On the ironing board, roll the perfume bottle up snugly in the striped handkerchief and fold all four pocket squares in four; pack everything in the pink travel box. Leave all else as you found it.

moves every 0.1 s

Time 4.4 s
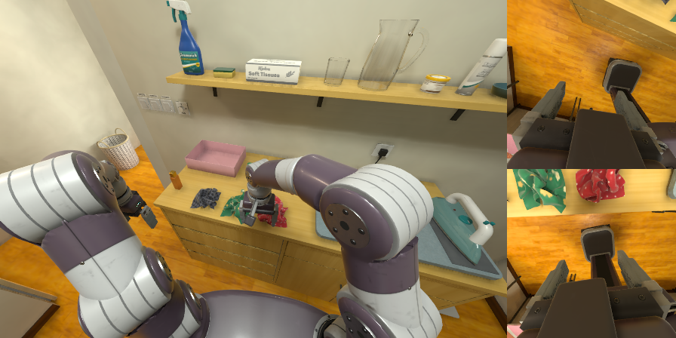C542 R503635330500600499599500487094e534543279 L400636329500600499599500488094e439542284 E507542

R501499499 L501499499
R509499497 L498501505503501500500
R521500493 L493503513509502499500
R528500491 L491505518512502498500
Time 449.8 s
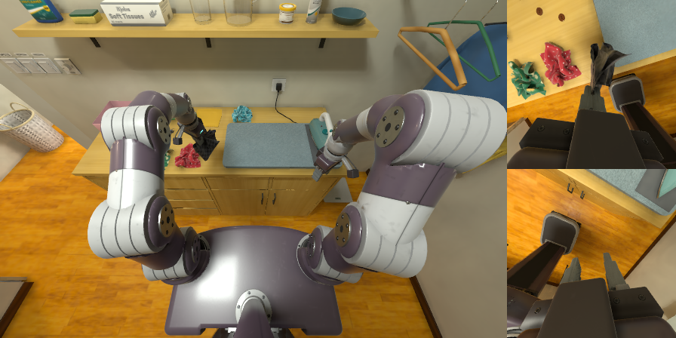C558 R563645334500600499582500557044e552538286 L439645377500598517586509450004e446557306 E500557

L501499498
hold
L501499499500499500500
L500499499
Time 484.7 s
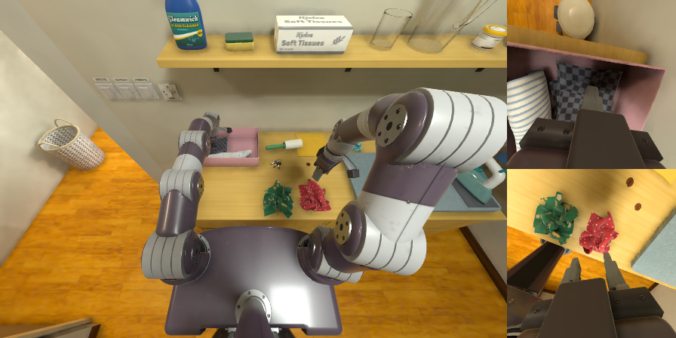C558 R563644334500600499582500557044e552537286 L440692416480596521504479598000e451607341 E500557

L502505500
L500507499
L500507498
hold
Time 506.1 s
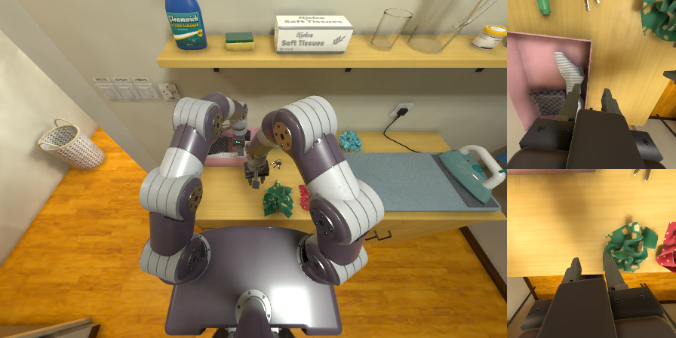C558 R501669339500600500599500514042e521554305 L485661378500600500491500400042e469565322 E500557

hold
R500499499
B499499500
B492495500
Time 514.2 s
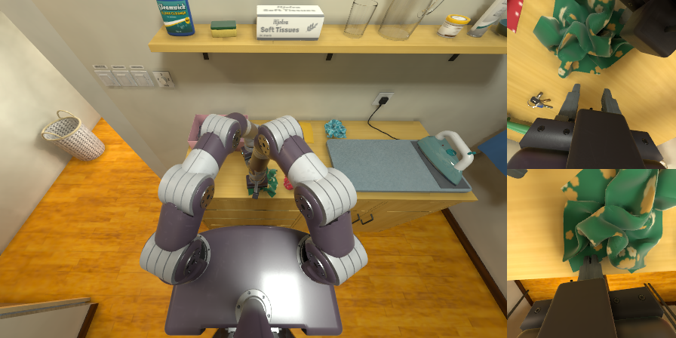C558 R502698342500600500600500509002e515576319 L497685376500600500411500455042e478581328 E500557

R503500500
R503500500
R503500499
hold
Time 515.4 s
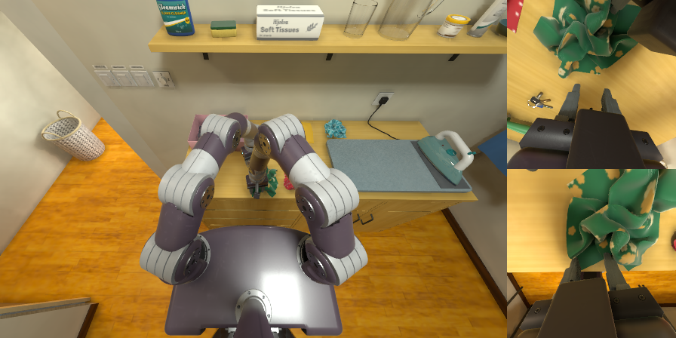C558 R502696341500600500599500517046e515574318 L497685376500600500411500455042e478581328 E500557

R495498497500495500500
R496498497500495500500
R496497497500494500500
R496498497500495500500
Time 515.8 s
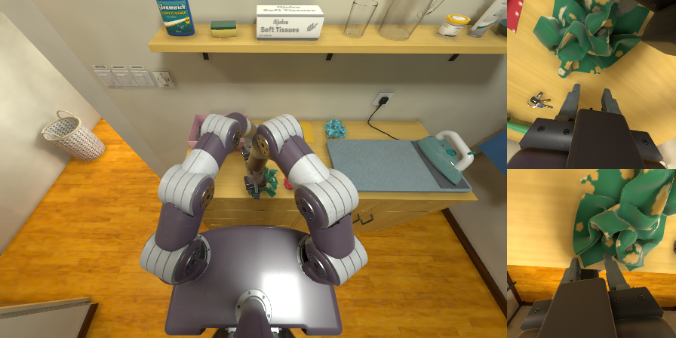C558 R500695340500600500597500525046e514573317 L497685376500600500411500455042e478581328 E500557

R497498497500497500500
hold
hold
hold
R500502499500499499500
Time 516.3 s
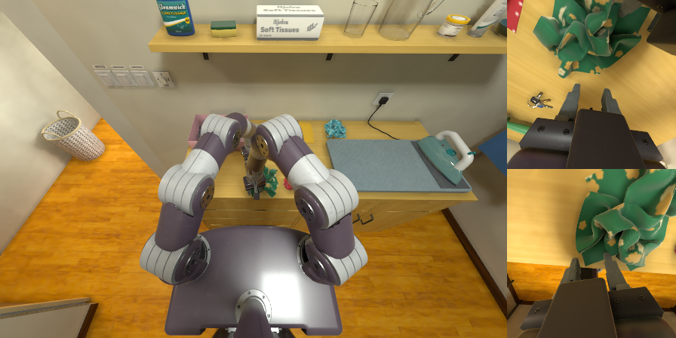C558 R500695339500600500596500527046e513573317 L497685376500600500411500455042e478581328 E500557

R500505498501497499500
R500506498501496499500
R501505498501496499500
R501503498
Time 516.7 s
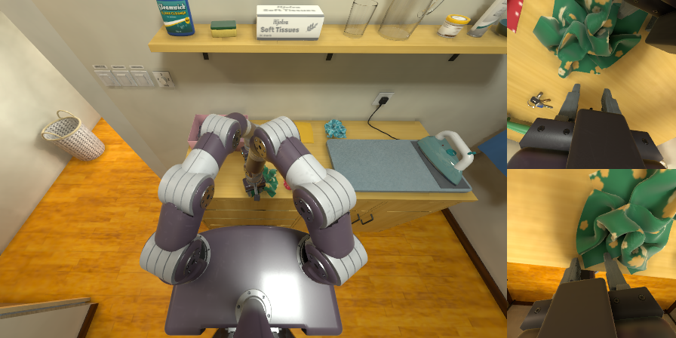C558 R500697339502600501595498531046e512575317 L497685376500600500411500455042e478581328 E500557

hold
hold
R500499499
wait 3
R500500499
hold
R500500499
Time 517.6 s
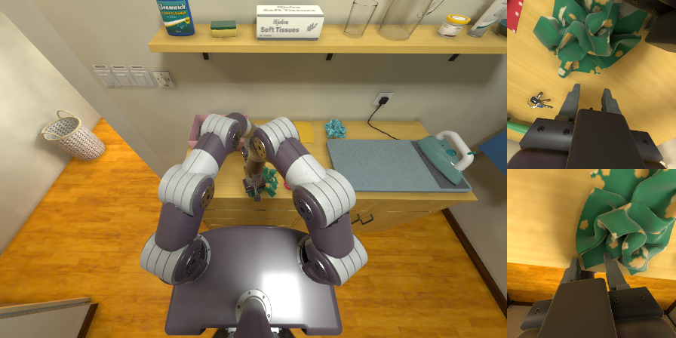C558 R500698339502600501595498532046e512575317 L497685376500600500411500455042e478581328 E500557

R500500499
hold
R500500499
hold
R500500499
hold
R500500499
hold
R501501499
hold
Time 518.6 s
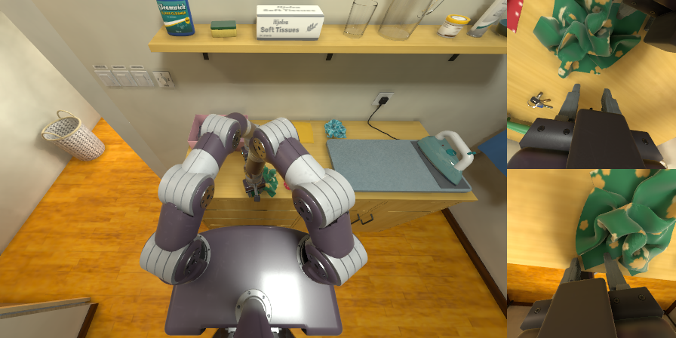C558 R500699339502600501595498532045e512576318 L497685376500600500411500455042e478581328 E500557

R500499499
hold
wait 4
R500500499
R501501499500500500494
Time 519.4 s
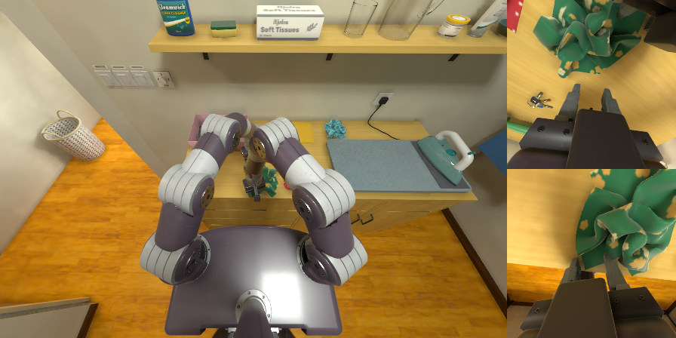C558 R500699339502600501595498532046e512576317 L497685376500600500411500455042e478581328 E500557

hold
R503500500500500500494
R503500500
R503500500500500500495
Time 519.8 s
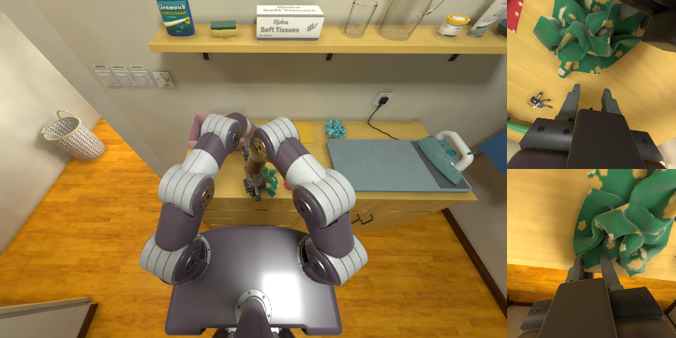C558 R500699339502600501595498532033e512576318 L497685376500600500411500455042e478581328 E500557

R504500500
R504500500500500500494
R503500500
R503500500500500500494
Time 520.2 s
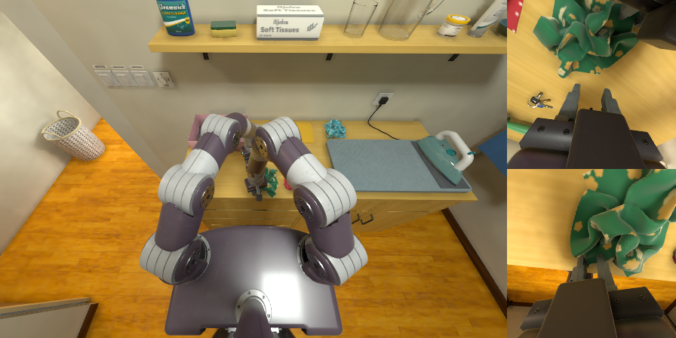C558 R502698340502600501595497532022e513576318 L497685376500600500411500455042e478581328 E500557

R503500500
R503500500500500500495
R503500500
R504500500500500500496
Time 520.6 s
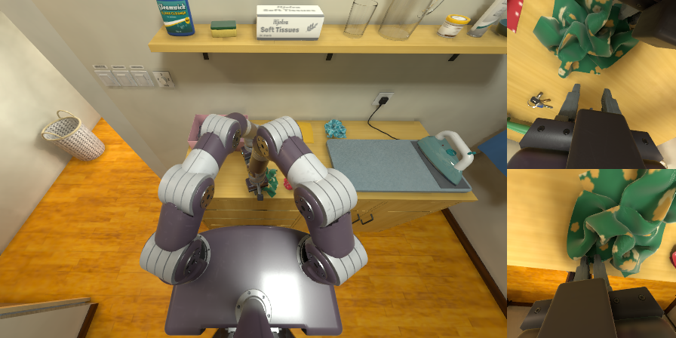C558 R503698340502600501595497532012e514576319 L497685376500600500411500455042e478581328 E500557

R504500500
R503500500500501500495
R503500500
R503500500500500500500
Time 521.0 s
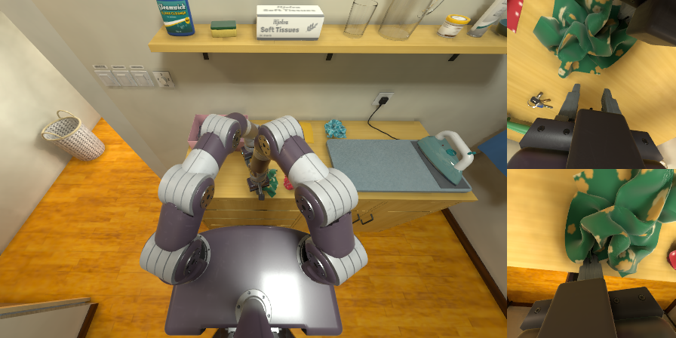C558 R505698341502600501595497531002e515575319 L497685376500600500411500455042e478581328 E500557

hold
hold
hold
R500499495 L501503498500500500504
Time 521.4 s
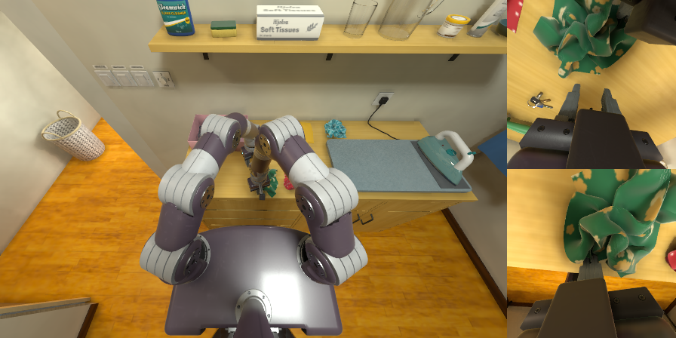C558 R505698341502600501595497531002e515575319 L497685376500600500411500455042e478581328 E500557

R500497491499500501500 L502506497
R500495489 L502508496500499499500
R500495489 L502508497
R500495489 L502508497
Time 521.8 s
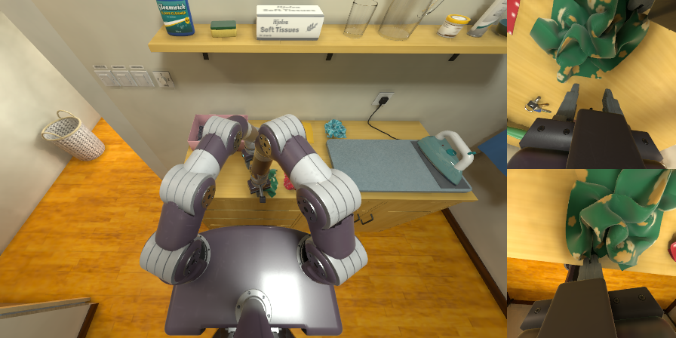C558 R505697336501600500595498532002e515573317 L498689375500600500411500455046e478583328 E500557

R500495489500500501500 L502508496501500499500
R500495490 L502507496
R500496489499499501500 L502507497
R499495489 L502507497500499499500
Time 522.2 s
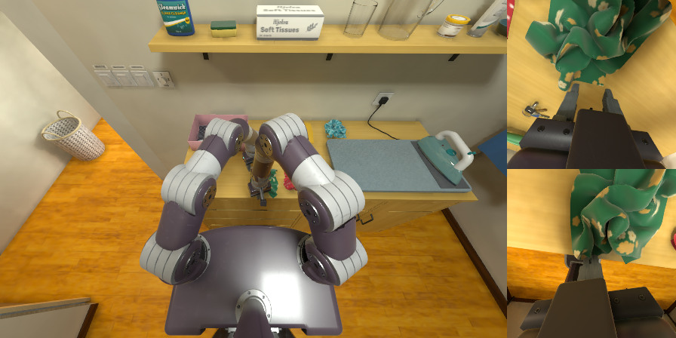C558 R505695332500600500595500532002e515571315 L499693374501600501411502454046e479585328 E500557

R500495490 L502507497
L501504498
R500499497 L500501498
hold
hold
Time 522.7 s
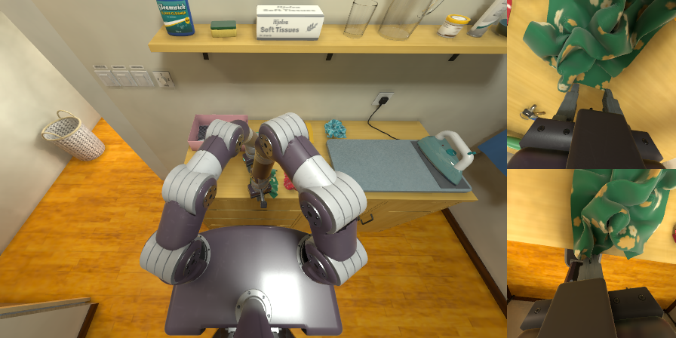C558 R505694330500600500595500532002e515570314 L499694373502600501411502454046e479586329 E500557

L499502497501503500500
L498504496501505500500
L498504495500506500500
L498504495500506500500
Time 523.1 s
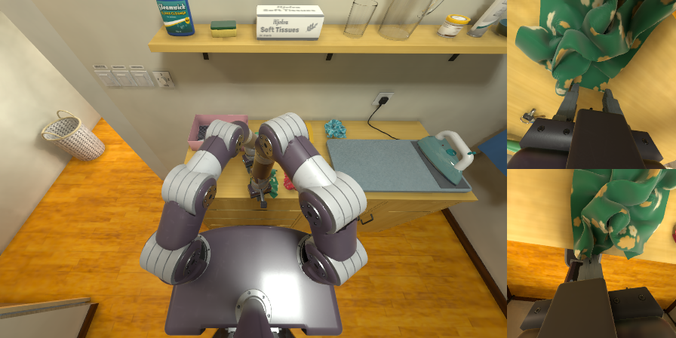C558 R505694330500600500595500532002e515570314 L499696372502600501409502459046e479587329 E500557

L497504495501506500500
L497504495501506500500
L499502496500504500500
L500500498
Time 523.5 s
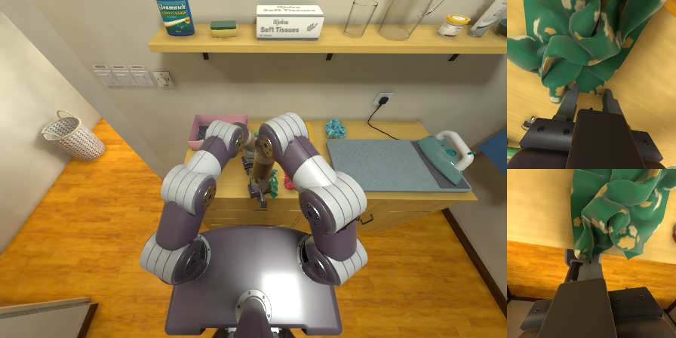C558 R505694330500600500595500532002e515570314 L498698370502600501406503467046e479587328 E500557

hold
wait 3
L500500499
hold
hold
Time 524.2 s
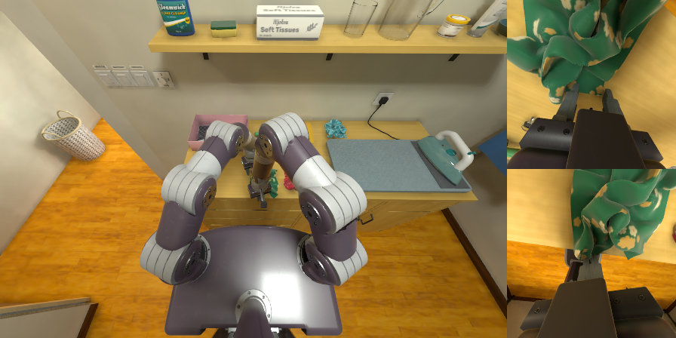C558 R505694330500600500595500532002e515570314 L498698370502600501406503467046e479587328 E500557

L500500499
hold
hold
L500500499
hold
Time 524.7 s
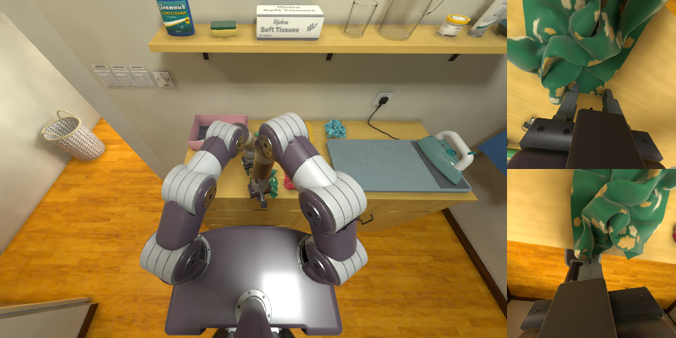C558 R505694330500600500595500532002e515570314 L498698370502600501406503467046e479587329 E500557

hold
L500500499
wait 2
L500500499
hold
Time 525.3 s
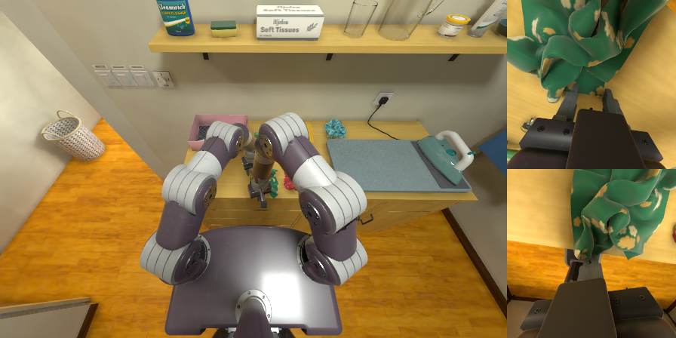C558 R505694330500600500595500532002e515570314 L498699370502600501406503467046e479588329 E500557

hold
L500499499
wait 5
L500500499
L500500499500500500494
L501500499
L502500500500500500494
L503500500
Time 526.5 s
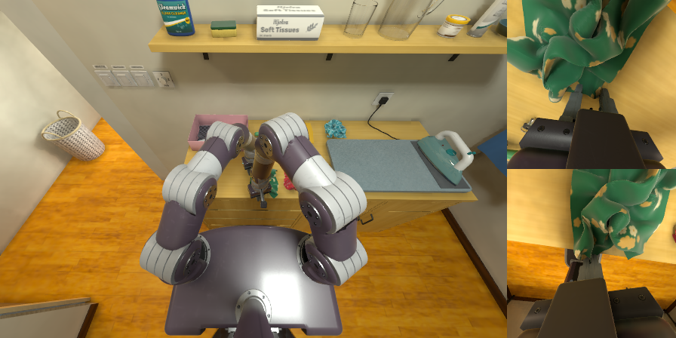C558 R505694330500600500595500532002e515570314 L498699371502600501406502467034e479588329 E500557

L504500500500500500495
L504500501
L503500501501500500494
L503500501
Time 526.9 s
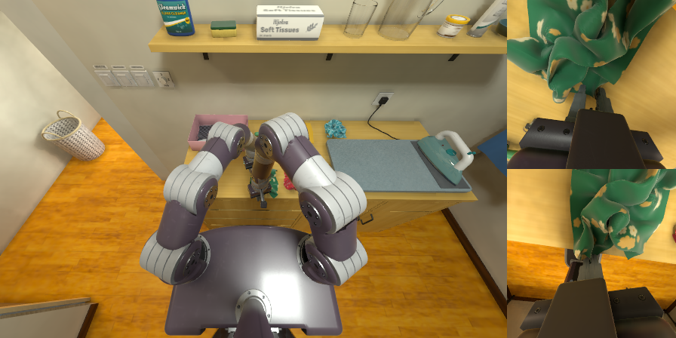C558 R505694330500600500595500532002e515570314 L500699371502600501406502467022e480589329 E500557

L503500500500500500495
L504500500
L504500500500500500494
L504500500
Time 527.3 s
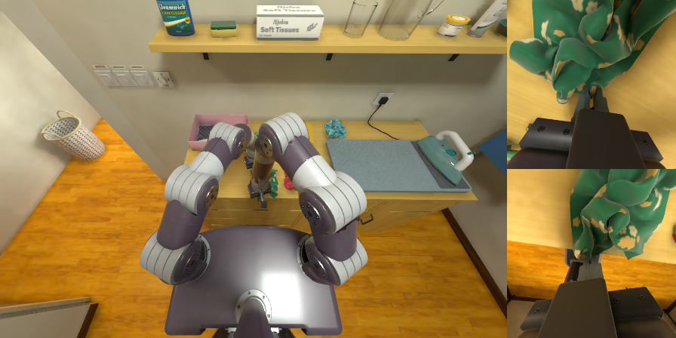C558 R505694330500600500595500532002e515570314 L501699372502600501406502467011e481589329 E500557

L503500500500500500496
L503500501
L503500501
L503500501
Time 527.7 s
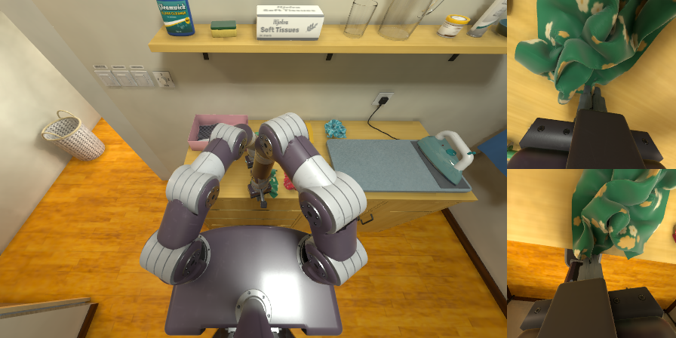C558 R505694330500600500595500532002e515570314 L502699372502600501406502467006e482590329 E500557

L503500500
hold
L501500499
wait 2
R500499499 L500498499500499500500
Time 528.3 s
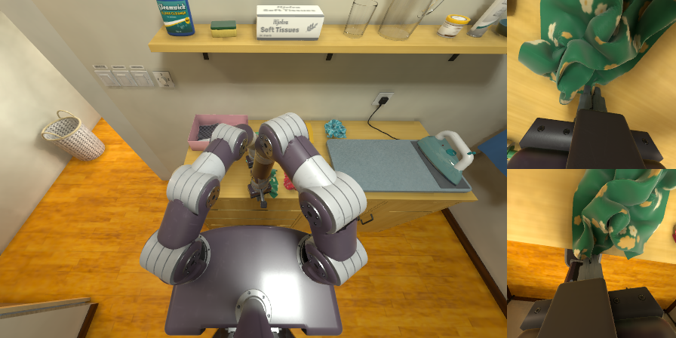C558 R505694330500600500595500532002e515570314 L503699372502600501406502467006e482590329 E500557

R500498499 L499495499500499501500
R501496499500499500500 L499492498500499502495
R501494499500498500500 L498489497500498502500
R501490499500496500500 L498484497500495501500
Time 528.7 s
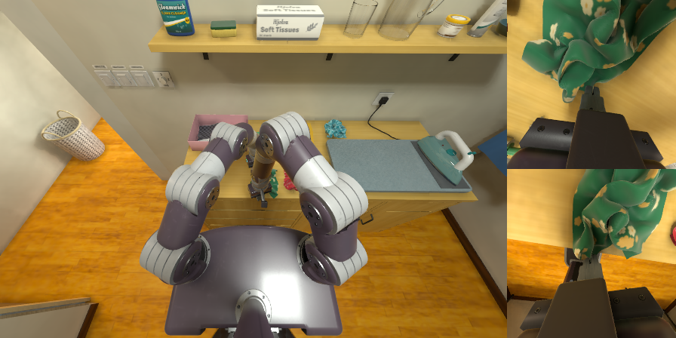C558 R505693330500600500594500534002e515568313 L502696372500600501406500465002e482588328 E500557

R502486498500493500500 L497480497500493500500
R504480498500492500500 L495474497500492500500
R505475498500492500500 L494470496500491500500
R506472497500491499500 L493469495499491500500
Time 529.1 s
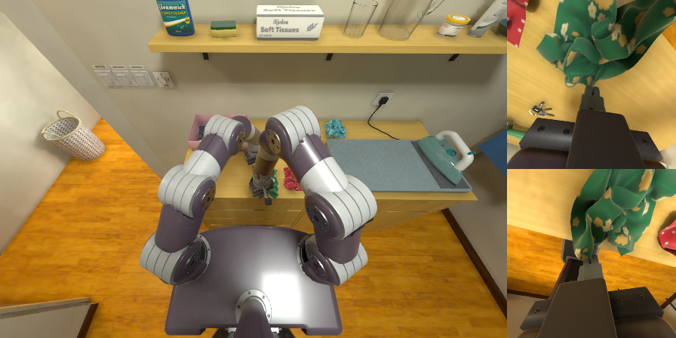C558 R507685330499600500590500544002e519562310 L501686371500600501411501454002e480579325 E500557

R506472498500491499500 L492470494499491500500
R507474500500490500500 L491471494500490500500
R508475500500488500500 L490473494500488500500
R510475500500486499500 L488474493499487500500
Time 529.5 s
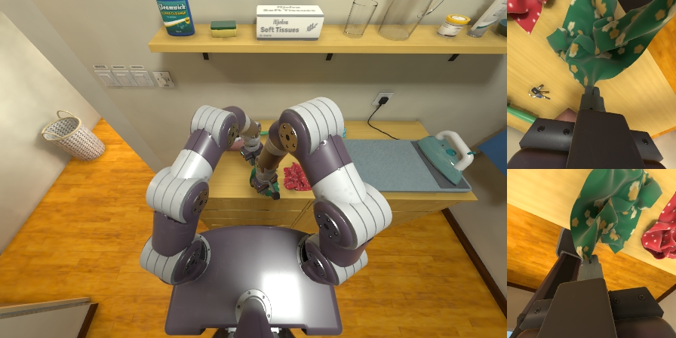C558 R510674330499600500582500557002e524553304 L497674369501600501419501441002e476569321 E500557

R511475502500486499500 L487474492499487500500
R512474502500487499500 L485474491499487500500
R512474503500487499500 L485475490499487500500
R512475503499486499500 L485475489500487501500
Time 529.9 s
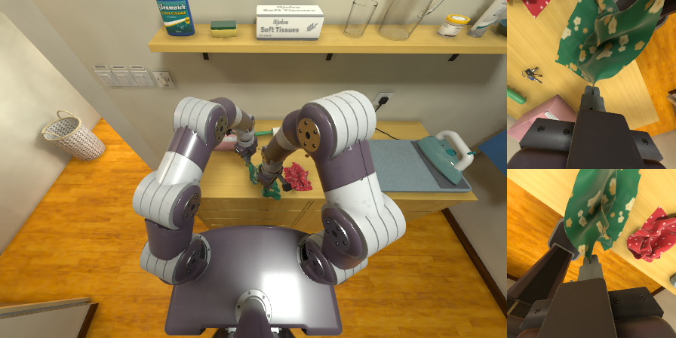C558 R515663331500600501569500573002e530546297 L491663365501600501432501426002e471560316 E500557

R511476503499487500500 L485476488500487501500
R509476504500487500500 L486476488499487500500
R508476504500486499500 L487477487499487500500
R506477504500486499500 L488477487499487500500
